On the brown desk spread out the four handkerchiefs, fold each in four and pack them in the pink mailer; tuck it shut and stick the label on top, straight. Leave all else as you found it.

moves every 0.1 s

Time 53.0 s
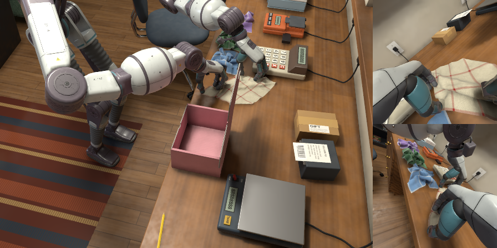C548 R524742516502600501588498548047t521524653i530591655m505591655e408675436 L567743534502600499412502548046t521475653i530409654m506409654e484713644

R500505500t500501500 L500505500
Lt500500501
L500505500
Rt501501500m501501500
R500506499
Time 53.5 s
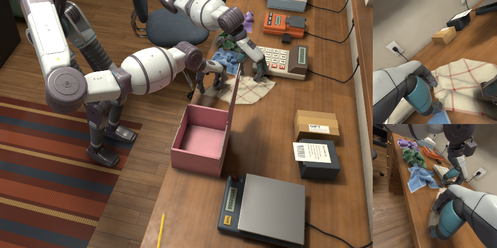C548 R524742516501600500588499548046t521524653i530591655m506591654e408675436 L566743534501600499413501548045t521474653i530409654m506409654e484713644

Lt501501500
hold
Rt501501500
hold
Ri500499499 Li500499500
Ri500499500 Lt501500500
R501505500t501509499i500494499m500497499 Lt501492499i500505500m500503500
Rt502518497i500489498m500494499 Lt502483497i499510499m500506499
R501504499501499500500t502524495i500485497m500492498 L501504500t502477495i499514497m500508498
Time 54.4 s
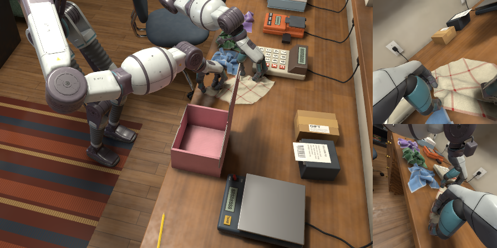C548 R524742516501600500587499548028t522536651i530582653m506587653e408675436 L566744534501600499413501548029t522464651i530416654m506413654e484713644

R500504499t502517496i500490498 Lt502484497i500510498
R500503499t500504500i500497500m500497500 L501503500t500496500i500504500m500503500
R499503499t500496502i500502501 L499503500t499504502i500499501
R499504499t499490503i500506502m500502502 L499504500t499510503i500495502m500498501
